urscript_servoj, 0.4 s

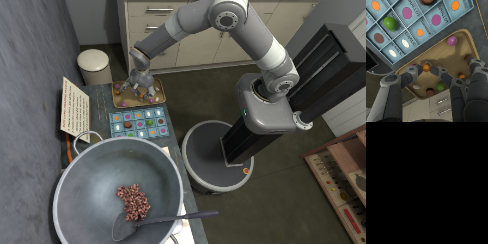R joints 2 48 -16 99 10 41 -12, 604 -144 71, 1 0 -100, 88 -48 1, 16, tips 0 -22 176, 30 102 173, 0 17 178, -30 102 173. Torso joints 776. Base. Camera 615 505 950, -21 -47 -86, -98 11 18
servoj([0.0434, 0.8306, -0.2795, 1.7344, 0.1680, 0.7198, -0.2148])
rq_move(229)
set_thumb([0.000, -0.022, 0.176])
set_index([0.030, 0.102, 0.173])
set_middle([0.000, 0.017, 0.178])
set_ring([-0.030, 0.102, 0.173])
set_torso([0.776])
set_base([0.000, 0.000, 0.0000])

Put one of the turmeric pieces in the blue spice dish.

servoj([-0.1200, 0.9652, -0.3806, 1.4816, 0.2088, 0.8999, 0.0803])
rq_move(253)
set_thumb([0.000, -0.017, 0.174])
set_index([0.030, 0.101, 0.173])
set_middle([0.000, 0.010, 0.175])
set_ring([-0.030, 0.101, 0.173])
